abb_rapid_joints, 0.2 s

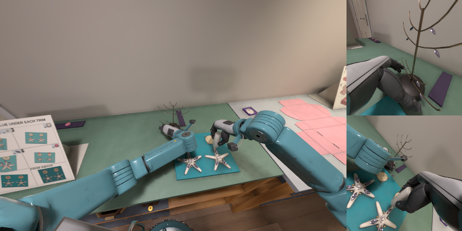R joints 48 37 -45 121 41 -83 29, 477 -125 140, 0 0 -100, 87 50 0, 21, tips 15 28 124, 21 64 126, 4 63 125. L joints 41 -2 -54 70 -32 -94 147, 594 98 33, 71 -3 -70, -9 -99 -5, 96, tips 15 12 123, 21 -106 124, 4 -106 125. Torso joints 292. Base. Head 10 44. Camera 155 14 571, 71 13 -70, 18 -98 0
T_ROB_R: MoveAbsJ [48.3,36.9,-45.3,120.8,41.1,-82.8,28.6], vmax, fine, tool0;
T_ROB_R: g_MoveTo 20.7;
T_ROB_R: Set_thumb [15.4,27.7,124.4];
T_ROB_R: Set_index [21.2,64.1,126.0];
T_ROB_R: Set_middle [4.1,62.7,124.6];
T_ROB_L: MoveAbsJ [41.3,-1.6,-54.1,70.5,-32.2,-94.4,146.7], vmax, fine, tool0;
T_ROB_L: g_MoveTo 96.0;
T_ROB_L: Set_thumb [14.8,11.7,122.9];
T_ROB_L: Set_index [21.3,-105.9,123.8];
T_ROB_L: Set_middle [4.4,-106.2,125.3];
Set_torso [292.0];
Set_base [0.0,0.0,0.0];
Set_head [10.1,44.1];

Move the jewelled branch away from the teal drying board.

T_ROB_R: g_MoveTo 5.9;
T_ROB_R: Set_thumb [15.9,35.6,122.5];
T_ROB_R: Set_index [20.8,58.4,124.6];
T_ROB_R: Set_middle [4.2,60.7,123.9];
T_ROB_L: MoveAbsJ [44.4,-2.1,-57.0,64.3,-28.7,-91.6,150.4], vmax, fine, tool0;
T_ROB_L: Set_thumb [14.8,11.9,122.8];
T_ROB_L: Set_index [21.2,-106.3,124.7];
T_ROB_L: Set_middle [4.4,-106.3,125.3];
Set_base [0.1,-0.2,0.0];
